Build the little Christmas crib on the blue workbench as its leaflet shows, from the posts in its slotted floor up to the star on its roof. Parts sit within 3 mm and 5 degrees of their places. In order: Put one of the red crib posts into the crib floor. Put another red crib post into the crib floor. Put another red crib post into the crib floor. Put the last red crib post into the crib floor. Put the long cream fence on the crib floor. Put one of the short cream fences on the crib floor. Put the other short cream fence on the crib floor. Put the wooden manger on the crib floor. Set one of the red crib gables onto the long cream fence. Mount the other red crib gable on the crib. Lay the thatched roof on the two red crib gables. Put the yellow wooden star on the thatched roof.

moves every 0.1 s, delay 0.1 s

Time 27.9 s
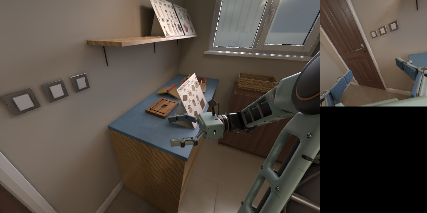C531 R508584345401515499501511599138e555515283 E494531

hold
R500499500
R500495500e500495500
R500489500e500489500
R500484500e501483501
R500480500e501480500
R500476500e499478499
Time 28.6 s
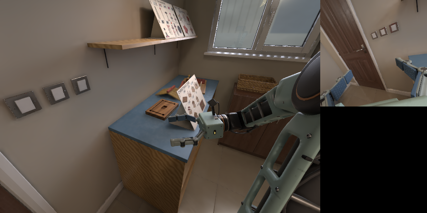C531 R508583345401515499501511599138e555513283 E494531

R500474500e497477498
R500475500e498478499
R500477500e499479500
R500480500e501480501
R500480500e501480501
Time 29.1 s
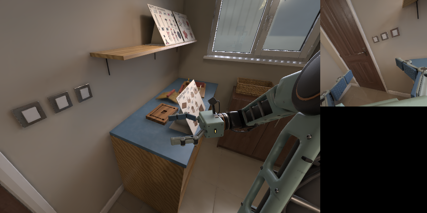C531 R508582345401515499501511599138e554513282 E494531

R500480500e500480500
R500480500e500480500
R500480500e500480500
R500480500e501480500
R500480500e500480500
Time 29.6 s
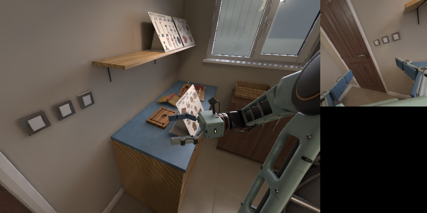C531 R508582345401515499501511599138e554513282 E494531

R500481500e501480501
R500480500e501479501
R500479500e500479500
R500479500e500480500
R500480500e500480500
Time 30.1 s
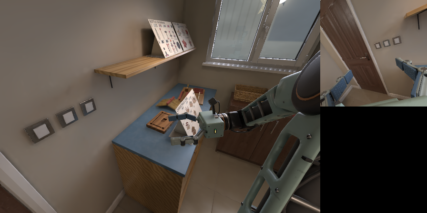C531 R508582345401515499501511599138e554513282 E494531

R500480500e500480500
R500480500e500480500
R500481500e501480501
R500484500e503480502
R500488500e504483503
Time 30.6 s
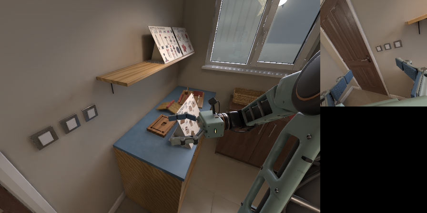C531 R508582345401515499501511599138e554513283 E494531

R500493500e502491502
hold
hold
hold
hold
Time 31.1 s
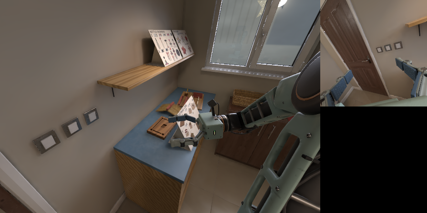C531 R508584345401515499501511599138e555515283 E494531

hold
B501499501
B501497501
B502496502
B502494503
B503493504
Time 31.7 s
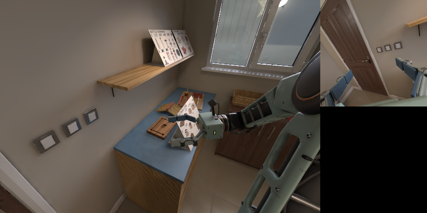C531 R508584345401515499501511599138e555515284 E494531

B504491505
B505490505
B505488506
B505487507
B506486508
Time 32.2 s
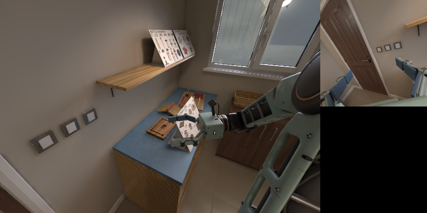C531 R508584345401515499501511599138e555515284 E494531

B507484508
B508483509
B508482510
B508480510
B509479511
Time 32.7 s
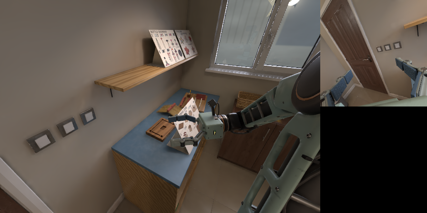C531 R508584345401515499501511599138e556515284 E494531

B510478512
B511476512
B511475513
B511474514
B512473514
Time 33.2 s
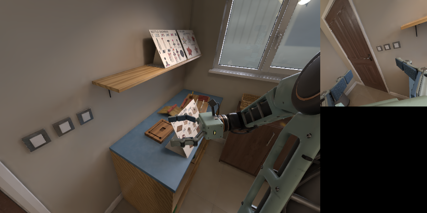C531 R508584345401515499501511599138e556515284 E494531

B513472514
B513471515
B513470516
B514469517
B514468517
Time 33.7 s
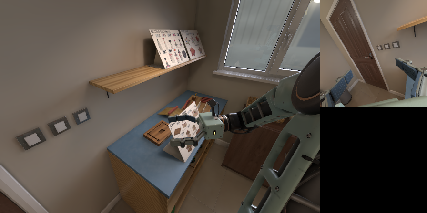C531 R508584345401515499501511599138e556515284 E494531

B515466518
B515466518
B516465518
B516465518
B516464519
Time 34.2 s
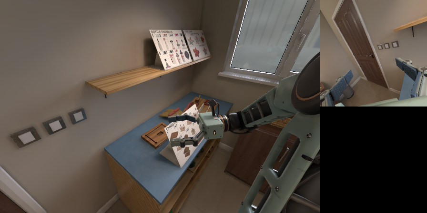C531 R508584345401515499501511599138e556515285 E494531

B516463520
B517462520
B518462520
B517462520
B517461521
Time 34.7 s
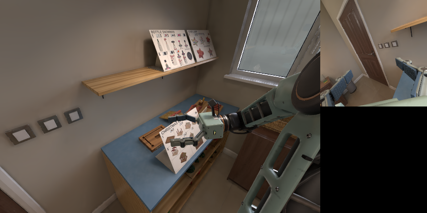C531 R508584345401515499501511599138e556515284 E494531

B518460521
B518460521
B518460521
B518460521
B519459521
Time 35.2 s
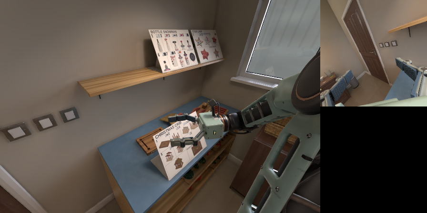C531 R508584345401515499501511599138e557515285 E494531

B519459522
B518459522
B518459522
B518459521
B519459522
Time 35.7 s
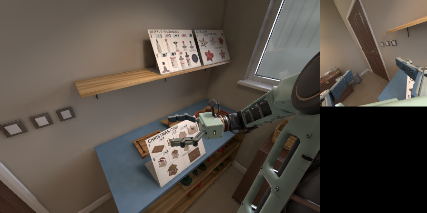C531 R508584345401515499501511599138e556515285 E494531

B519459522
B519459522
B518459521
B518460521
B518460521
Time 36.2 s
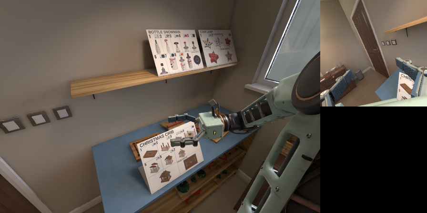C531 R508584345401515499501511599138e556515285 E494531

B518460521
B517461520
B517462520
B517462521
B517462520
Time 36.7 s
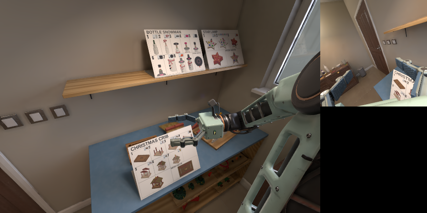C531 R508584345401515499501511599138e556515285 E494531

B517463519
B517464519
B516464519
B515465518
B515466518
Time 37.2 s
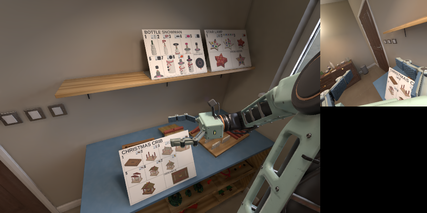C531 R508584345401515499501511599138e556515284 E494531

B515467518
B514468517
B514469516
B514470516
B513471515
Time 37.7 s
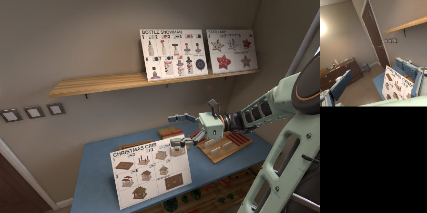C531 R508584345401515499501511599138e556515284 E494531

B512472515
B512473514
B512474514
B511475513
B510476512
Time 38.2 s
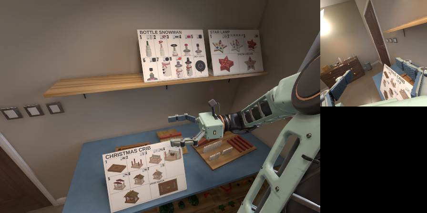C531 R508584345401515499501511599138e556515284 E494531

B509478512
B509479511
B509480510
B508482510
B507483509
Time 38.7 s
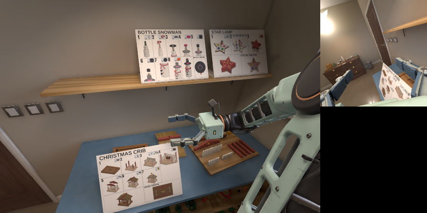C531 R508584345401515499501511599138e555515284 E494531

B507484508
B507486507
B506488507
B505489506
B504490505
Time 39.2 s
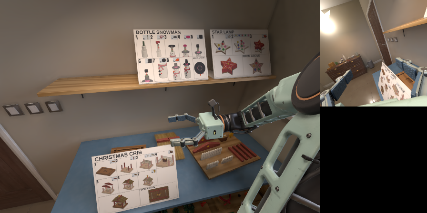C531 R508584345401515499501511599138e555515283 E494531

B503491505
B503493504
B503494503
B502496502
B501497501
